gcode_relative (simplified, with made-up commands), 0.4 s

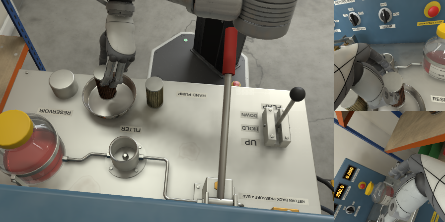R 621 -130 1077, 13 99 -6, 96 -14 -25, 104, tips 9 -10 133, 25 112 135, 7 113 135, -11 113 131. L 611 225 966, 41 -10 -91, -31 -95 -4, 35, tips 14 -24 134, 26 -75 136, 7 -74 135, -11 -47 60. Camera 805 689 1612, -33 -38 -86, -77 64 1

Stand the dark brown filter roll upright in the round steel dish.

T1 G91 G1 X-0.2 Y0.0 Z0.2
T2 G91 G1 X-2.5 Y-6.3 Z-3.0 A0.1 B-0.1 C0.3 S19.7
T2 M100 (thumb) -1.0 -0.4 0.0
